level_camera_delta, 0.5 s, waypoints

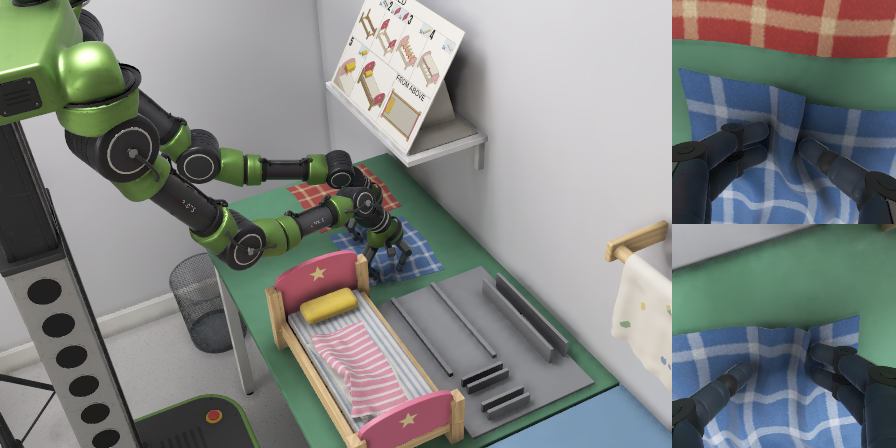R 22 1283 1467, -2 100 -1, -97 -2 -25, 49, tips 0 -36 145, 12 31 147, -12 31 147. L -21 1286 1619, -4 100 -1, 93 4 37, 26, tips 0 21 141, 12 -22 144, -12 -21 144. Base. Camera 1292, -5 61 79, 100 8 0

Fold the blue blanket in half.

R497503499499500501465t500519496i500484496m500484497 L500500500500500500488t500496502i500507501m500507501 B500500500
